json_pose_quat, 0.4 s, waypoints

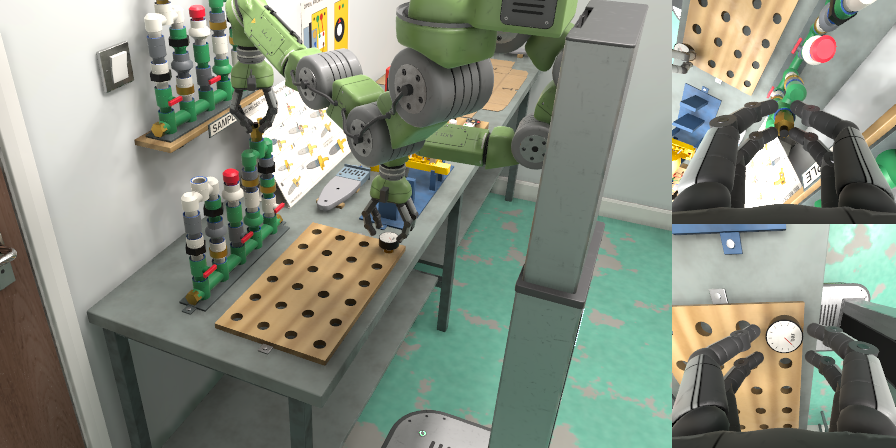R 291 -184 60, 0 0 -100, -100 0 0, 51, tips 18 -34 147, 18 34 147, -18 34 147, -18 -34 147. L 593 -94 313, 0 0 -100, 87 50 0, 13, tips 18 14 146, 18 -14 146, -18 -14 147, -18 14 147. Base. Camera -179 1073 904, 37 -76 -53, -90 -44 0
{"right": {"position": [0.291, -0.184, 0.060], "rotation": [0.001, -0.707, 0.707, 0.001], "gripper": 0.051, "thumb": [0.018, -0.034, 0.147], "index": [0.018, 0.034, 0.147], "middle": [-0.018, 0.034, 0.147], "ring": [-0.018, -0.034, 0.147]}, "left": {"position": [0.593, -0.094, 0.313], "rotation": [0.001, 0.499, 0.866, 0.001], "gripper": 0.013, "thumb": [0.018, 0.014, 0.146], "index": [0.018, -0.014, 0.146], "middle": [-0.018, -0.014, 0.147], "ring": [-0.018, 0.014, 0.147]}, "base": [0.000, 0.000, 0.000]}

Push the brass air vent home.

{"right": {"position": [0.289, -0.185, 0.060]}, "left": {"position": [0.590, -0.093, 0.279], "rotation": [-0.002, 0.502, 0.865, 0.002], "gripper": 0.012, "thumb": [0.018, 0.014, 0.147], "index": [0.018, -0.015, 0.147], "middle": [-0.018, -0.015, 0.147]}}
